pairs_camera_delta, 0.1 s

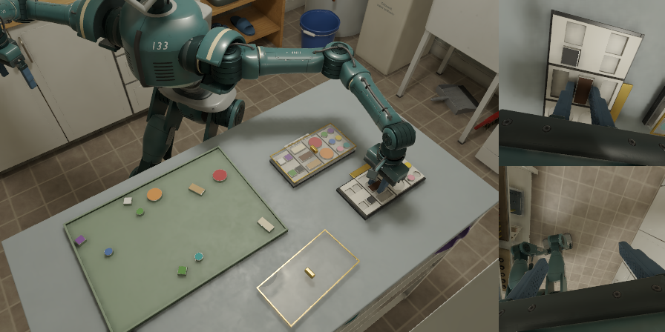R -710 -270 1199, 0 61 79, -88 -37 28, 110. L 365 54 1121, 0 61 79, -56 -66 50, 25. Base. Camera 958, 0 -61 -79

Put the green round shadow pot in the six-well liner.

R: position x=+0 y=+0 z=+0 | L: position x=-4 y=-10 z=-14 rotation rx=+0.0 ry=+0.0 rz=+0.1 grip=+11 | base forward=+0 left=+0 turn_left=+0.0
